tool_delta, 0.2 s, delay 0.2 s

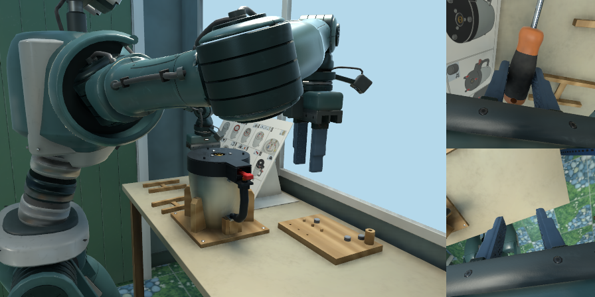R 147 154 619, 0 100 1, 31 1 -95, 44. L -68 343 1263, -3 100 6, -89 0 -45, 32. Base. Camera 1207, 0 21 98, 100 -1 0

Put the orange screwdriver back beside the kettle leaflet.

R500500534500500500500 L503500534500500500468 B500500500
